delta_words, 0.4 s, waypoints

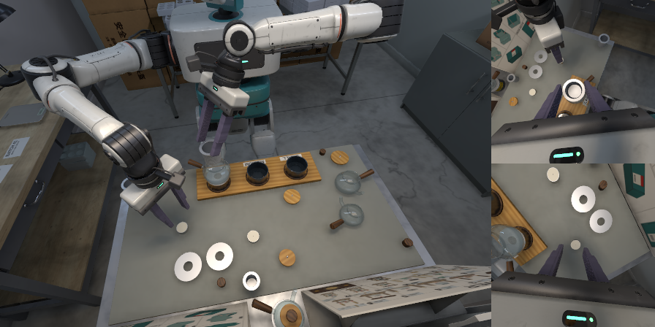R -207 546 259, 6 100 -3, -56 0 -83, 50. L -118 436 403, -36 88 -30, -63 0 78, 57. Base. Camera 648, -4 79 61, 100 4 0

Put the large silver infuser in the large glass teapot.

R left 6 down 44 near 7 tipaway 3 cw 27 tipleft 3 L down 1 close 2 B500500500
